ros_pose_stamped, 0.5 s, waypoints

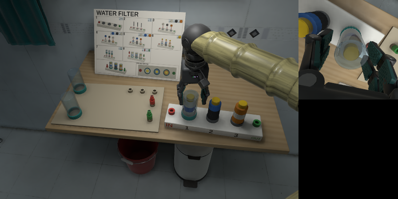R 738 -223 134, 1 -2 -100, -33 94 -2, 66. Base. Camera 159 -322 722, 63 29 -72, 36 -93 -6
pose: {position: {x: 0.7382, y: -0.2226, z: 0.1338}, orientation: {x: -0.170, y: 0.985, z: -0.008, w: 0.001}}
gripper: {position: 0.0655}
base: {forward: 0.0000, left: 0.0000, turn_left: 0.000}

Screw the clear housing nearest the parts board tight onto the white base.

pose: {position: {x: 0.7386, y: -0.2230, z: 0.1343}, orientation: {x: -0.202, y: 0.979, z: -0.008, w: 0.002}}
gripper: {position: 0.0484}
base: {forward: -0.0001, left: 0.0000, turn_left: 0.001}
